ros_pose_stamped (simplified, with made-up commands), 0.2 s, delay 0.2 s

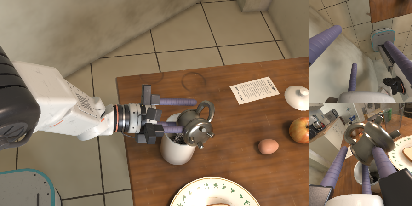R 709 4 188, 98 -6 -17, 1 -92 38, 63. L 589 400 464, 0 0 -100, 0 -100 0, 116. Camera 513 -356 861, 15 52 -84, 98 -18 6
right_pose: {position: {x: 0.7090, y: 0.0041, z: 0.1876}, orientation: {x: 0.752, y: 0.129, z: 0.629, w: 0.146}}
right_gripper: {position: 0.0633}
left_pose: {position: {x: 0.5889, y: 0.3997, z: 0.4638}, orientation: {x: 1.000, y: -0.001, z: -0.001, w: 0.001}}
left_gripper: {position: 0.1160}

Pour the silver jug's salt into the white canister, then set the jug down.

right_pose: {position: {x: 0.7087, y: 0.0065, z: 0.1877}, orientation: {x: 0.737, y: 0.161, z: 0.629, w: 0.185}}
right_gripper: {position: 0.0238}
left_pose: {position: {x: 0.5884, y: 0.3999, z: 0.4639}, orientation: {x: 1.000, y: -0.001, z: 0.000, w: 0.000}}
